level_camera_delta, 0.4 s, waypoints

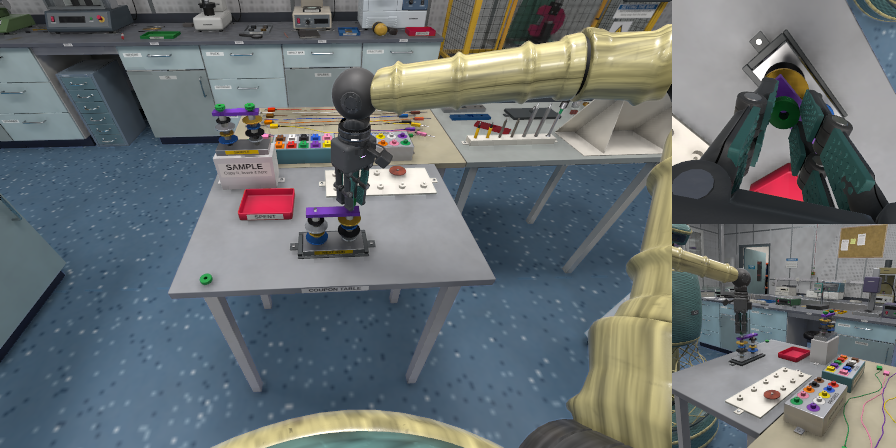R 34 431 555, -1 100 1, -79 0 -61, 23. Camera 595, 0 68 73, 100 0 0

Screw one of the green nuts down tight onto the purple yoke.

R500509500500500500491
